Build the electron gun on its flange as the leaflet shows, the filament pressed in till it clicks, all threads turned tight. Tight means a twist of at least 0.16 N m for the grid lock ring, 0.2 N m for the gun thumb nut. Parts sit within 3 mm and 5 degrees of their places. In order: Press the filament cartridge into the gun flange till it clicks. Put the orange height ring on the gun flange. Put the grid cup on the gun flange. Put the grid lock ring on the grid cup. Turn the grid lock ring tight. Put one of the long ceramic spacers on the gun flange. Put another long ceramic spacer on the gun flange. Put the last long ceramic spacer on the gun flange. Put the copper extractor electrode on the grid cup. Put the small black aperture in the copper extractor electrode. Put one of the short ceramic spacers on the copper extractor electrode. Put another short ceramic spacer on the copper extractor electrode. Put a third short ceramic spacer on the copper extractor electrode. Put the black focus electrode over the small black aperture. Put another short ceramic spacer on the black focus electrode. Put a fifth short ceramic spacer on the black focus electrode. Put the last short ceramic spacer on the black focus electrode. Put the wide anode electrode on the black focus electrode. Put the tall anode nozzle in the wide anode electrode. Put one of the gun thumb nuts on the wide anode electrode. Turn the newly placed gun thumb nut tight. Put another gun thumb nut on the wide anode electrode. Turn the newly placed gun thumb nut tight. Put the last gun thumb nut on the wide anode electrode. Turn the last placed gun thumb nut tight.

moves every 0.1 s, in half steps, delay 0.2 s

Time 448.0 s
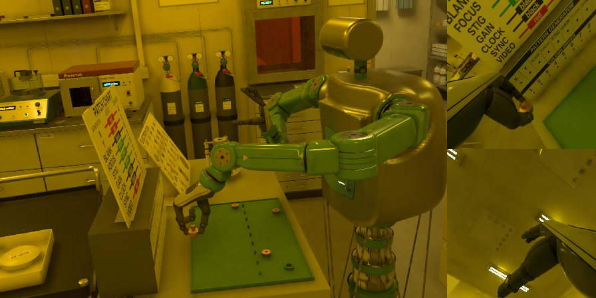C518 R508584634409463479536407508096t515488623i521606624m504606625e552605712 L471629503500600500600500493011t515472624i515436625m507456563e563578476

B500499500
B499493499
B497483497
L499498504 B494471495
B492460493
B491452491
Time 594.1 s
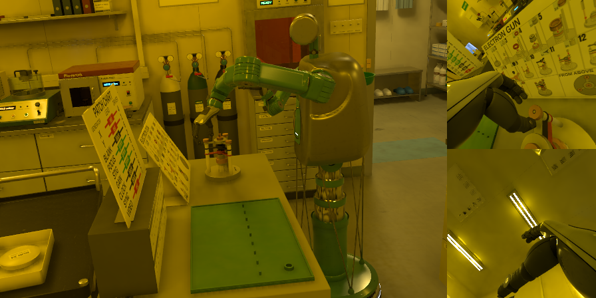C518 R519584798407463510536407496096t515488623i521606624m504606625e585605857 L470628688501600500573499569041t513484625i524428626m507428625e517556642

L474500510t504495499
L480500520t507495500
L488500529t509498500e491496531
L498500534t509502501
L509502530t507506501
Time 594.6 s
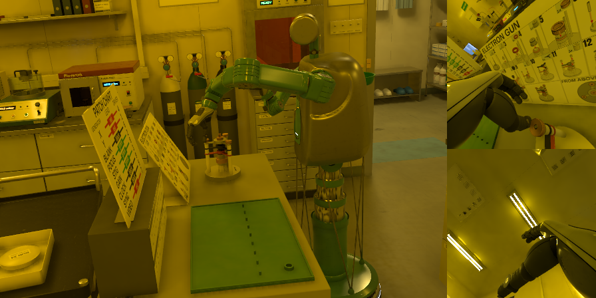C518 R519584798407463510536407496096t515488623i521606624m504606625e585605857 L464628688501600500573500569030t510473623i524428626m507428625e515556645

L518504522t504508502
L526502515t501509502
L528500504t498508501
L527498495t497505501
L520500498t496503500
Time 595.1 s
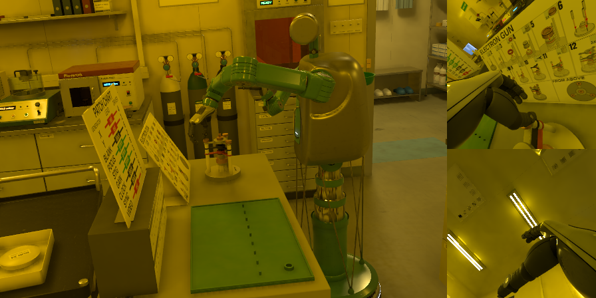C518 R519584798407463510536407496096t515488623i521606624m504606625e585605857 L467628694500600500573500569035t521478625i524428626m507428625e515556648

L513500506t496501500
L508500509t497498500
L507498508t498497500
hold
hold
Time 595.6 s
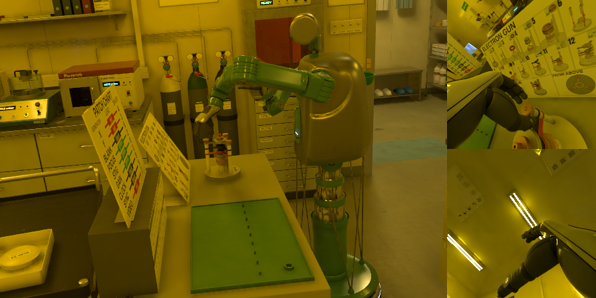C518 R519584798407463510536407496096t515488623i521606624m504606625e585605857 L472628694500600500573500569038t515481625i524428626m507428625e515555648

hold
L498502483
L493502467
L490502464
L489502471t500498499
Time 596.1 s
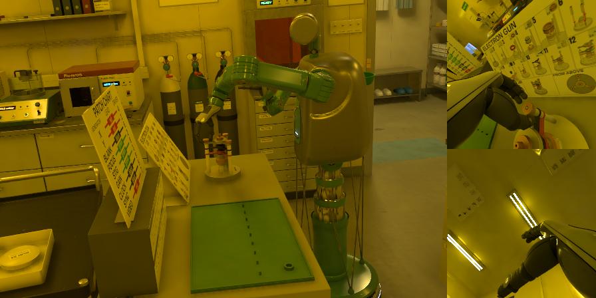C518 R519584798407463510536407496096t515488623i521606624m504606625e585605857 L471628690501600500573499569038t514481625i524428626m507428625e516555645

L482500481
L477498487t502495499
L481496488e504494495
L490492490t505494500
L500484503t505496500
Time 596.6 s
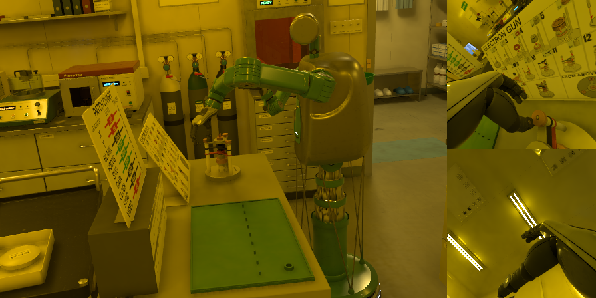C518 R519584798407463510536407496096t515488623i521606624m504606625e585605857 L467628686501600500573499569035t514478624i524428626m507428625e517556641

L511482519t501500500
L522488540t499502500
L528500555
L519512540
L506520515
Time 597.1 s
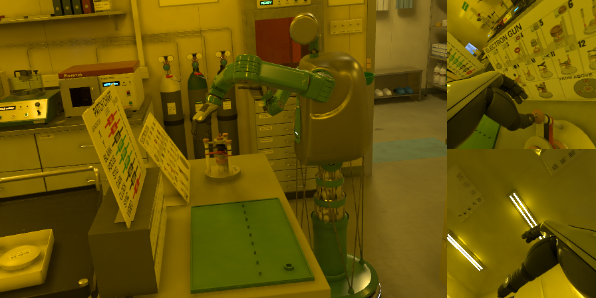C518 R519584798407463510536407496096t515488623i521606624m504606625e585605857 L471625693500600500573500569034t515477624i524428626m507428625e516554646

L500516500
hold
hold
hold
L500498500t500499500i500502499m500501500
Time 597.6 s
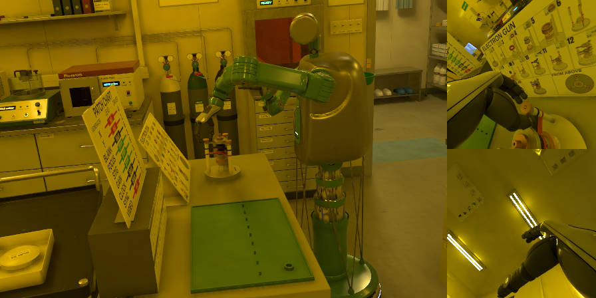C518 R519584798407463510536407496096t515488623i521606624m504606625e585605857 L472628695500600500573499569035t515478624i524428626m507428625e515556648

L499496502500498500500t500495499i500504499m500503499
L500496503500484500500t500499500i500502500m500501500
L502498501500470500500t500495500i500503500m500502500e493500528
L500502500500456500500t500501501i500499501m500500501
L498500499500448500500i500499500
L500500500500444500500
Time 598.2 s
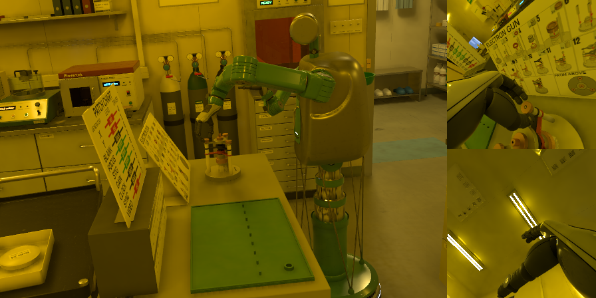C518 R519584798407463510536407496096t515488623i521606624m504606625e585605857 L472628695500600500557499582028t515474624i524431625m507430625e514556652

L502502501498444499500t500501500e492510539
L500506500497452500500
L499508502499462502500
L500506500500478500500
hold
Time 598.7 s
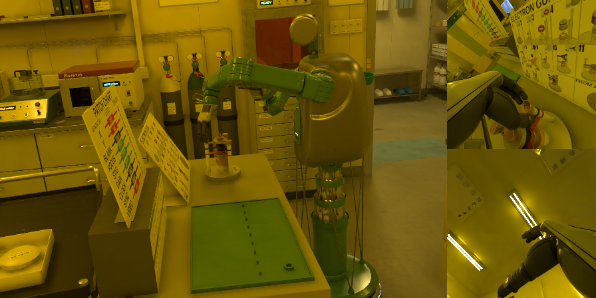C518 R519584798407463510536407496096t515488623i521606624m504606625e585605857 L472628695500600500518500598031t515476625i524430625m507430626e511559661

hold
hold
Lt500494500i500505500m500506500
hold
Li500505500m500506500
Lt500495500i500505500m500505500
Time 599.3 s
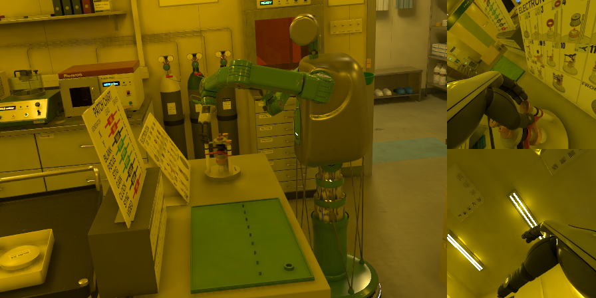C518 R519584798407463510536407496096t515488623i521606624m504606625e585605857 L472629695500600500511500599026t515473625i524432625m507433626e511560662

Lt500494498i500503499m500504498
L499500502500502500500t502483494i499508497m499509496
L499502502500516500500t503473489i498512495m499513493
L500500500500534500500i498512496
L498498499500560500500t503473489i498513496m499514494
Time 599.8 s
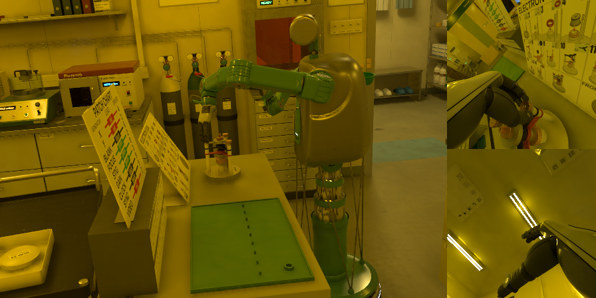C518 R519584798407463510536407496096t515488623i521606624m504606625e585605857 L472629695500600500513500599016t515468624i524437625m506437625e511560661

L498498499500584500500t503473488e515476446
L498498499502596501500t502476490i498511496m500512495
L498500499502598501500t502474489i498512496e526480421
L497500500500598500500m500513494
L497498500500600500500t502475490i498511496m500512495
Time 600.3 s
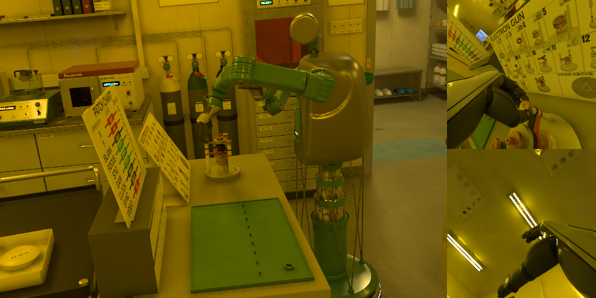C518 R519584798408463510536407496096t515488623i521606624m504606625e585605857 L472629695500600500572500569015t516467624i524437625m505438625e515555646

L497498500503600500500t501477491m500511495e538508413
L497500500503598500500t501478491i498510497m501510495
L497498500500596500500t501479492i498509497
L499498502500594500500t501479492m500509496e532514446
L499498502503578500500
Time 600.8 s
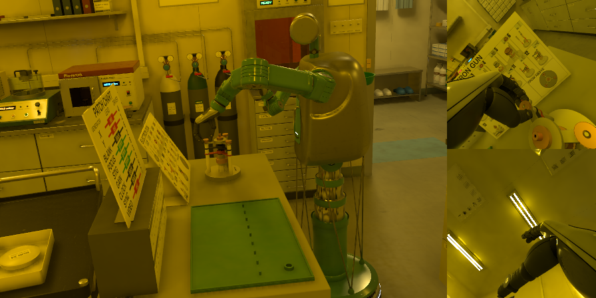C518 R519584798407463510536407496096t515488623i521606624m504606625e585605857 L472629695501600499597499477015t515468624i524438625m506438625e525557626

L499498502503560500500m500510496
L498498503502552501500t502478492e505508491
L498498503502550501500t502478491m500511495
L498498503500548500500
L499498504500548500500
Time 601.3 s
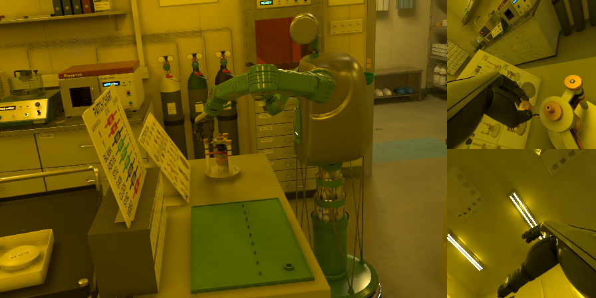C518 R519584798407463510536407496096t515488623i521606624m504606625e585605857 L472629695500600500571500430015t515468624i523438625m506438625e528560620

L499498504500550500500t502476491i499510497
L500498503501552498500t502474490i499511496
L500498503501568498500t502474489i498511496m500511495
L499498504500584500500t502474490e463536540
L499498504500576500500
